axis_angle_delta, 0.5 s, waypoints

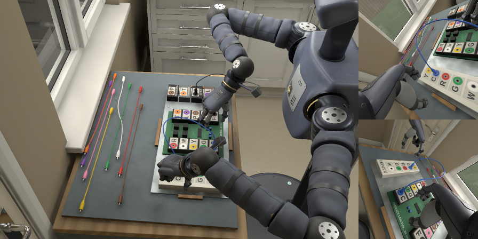R 377 37 106, 0 0 -100, 83 56 0, 59, tips 15 11 125, 24 84 126, 6 86 126, -10 40 66, -21 39 60. L 494 291 106, 0 0 -100, -81 58 0, 60, tips 15 -10 124, 24 -85 126, 6 -84 125, -10 -41 66, -22 -39 59. Base. Camera 445 889 977, 5 -70 -71, -100 -8 1

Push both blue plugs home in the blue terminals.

right position: 0.0 0.0 0.0; gripper: 3.4; thumb: 0.0 1.2 0.0; index: 0.0 -1.4 -0.1; middle: 0.0 -1.5 -0.1; ring: 0.0 0.0 -0.1; little: 0.0 0.0 0.0
left position: 0.0 0.0 0.0; gripper: 2.6; thumb: 0.0 -1.6 0.0; index: 0.0 1.7 0.0; middle: 0.0 1.7 0.0; ring: 0.0 0.0 0.0; little: 0.0 0.0 0.0
base: 0.0 0.0 0.0
